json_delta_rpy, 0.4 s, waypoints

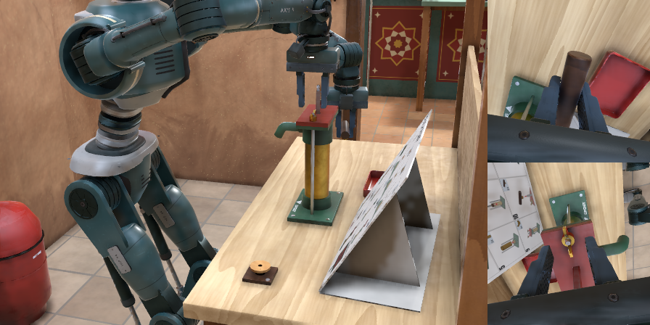R 490 -64 295, 0 0 -100, -100 1 0, 40. L 532 174 145, 0 0 -100, 99 17 0, 22. Base. Camera 744 -1389 681, -28 89 -37, 96 29 -3

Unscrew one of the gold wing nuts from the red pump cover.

{"right": {"position": {"x": -0.4, "y": 0.3, "z": 0.3}, "rotation": {"roll": -0.1, "pitch": 0.1, "yaw": 0.0}}, "left": {"position": {"x": 1.0, "y": 5.3, "z": -100.3}, "rotation": {"roll": -0.1, "pitch": -0.2, "yaw": -9.0}, "grip": 0.10}, "base": {"forward": -0.1, "left": 0.1, "turn_left": 0.0}}
